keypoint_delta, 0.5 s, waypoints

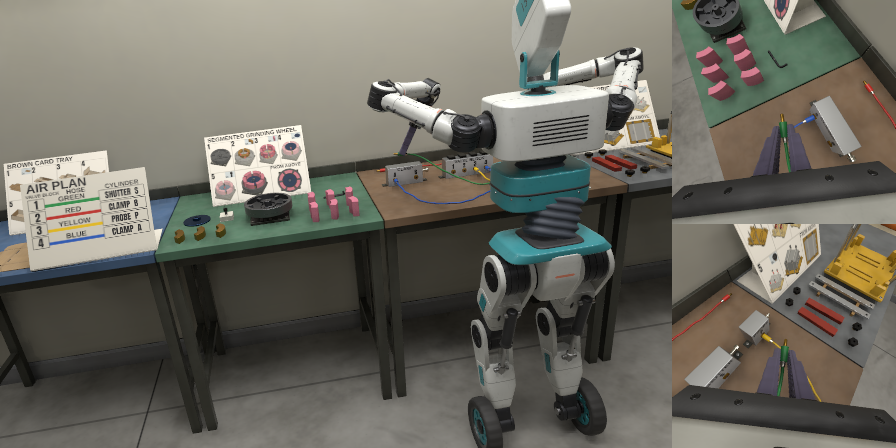R 830 558 2043, 47 82 34, 59 0 -81, 14. L 207 554 1964, -42 90 8, 18 0 98, 14. Base. Camera 733, -4 39 92, 99 10 0

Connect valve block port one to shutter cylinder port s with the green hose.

R486518429447500523445501561 L595516442536501532520501569
